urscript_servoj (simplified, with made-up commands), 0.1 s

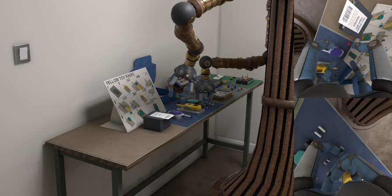R joints -22 -7 -20 100 -3 -94 -49, 374 42 14, 0 0 -100, 0 100 0, 2, tips 0 -26 163, -26 0 110, 0 -4 164, 16 0 141. L joints 79 79 -147 136 15 -69 -20, 391 353 168, 33 12 -94, 22 96 20, 80, tips 0 50 179, 50 0 179, 0 -50 179, -50 0 179. Torso joints 565. Base. Camera -689 2228 783, 54 -79 -28, -83 -56 -1
right: servoj([-0.3769, -0.1227, -0.3472, 1.7516, -0.0447, -1.6323, -0.8530])
right: rq_move(252)
right: set_thumb([0.000, -0.026, 0.163])
right: set_index([-0.026, 0.000, 0.110])
right: set_middle([0.000, -0.004, 0.164])
right: set_ring([0.016, 0.000, 0.141])
left: servoj([1.3802, 1.3723, -2.5570, 2.3770, 0.2543, -1.1995, -0.3463])
left: rq_move(151)
left: set_thumb([0.000, 0.050, 0.179])
left: set_index([0.050, 0.000, 0.179])
left: set_middle([0.000, -0.050, 0.179])
left: set_ring([-0.050, 0.000, 0.179])
set_torso([0.565])
set_base([0.000, 0.000, 0.0000])

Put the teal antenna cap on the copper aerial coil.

right: servoj([-0.3777, -0.1229, -0.3479, 1.7625, -0.0456, -1.6429, -0.8521])
right: rq_move(255)
right: set_thumb([0.000, -0.025, 0.163])
right: set_index([-0.025, 0.000, 0.113])
right: set_middle([0.000, -0.007, 0.161])
right: set_ring([0.020, 0.000, 0.134])
left: set_thumb([0.000, 0.049, 0.179])
left: set_index([0.049, 0.001, 0.179])
left: set_middle([0.000, -0.049, 0.179])
set_base([0.000, 0.000, -0.0002])
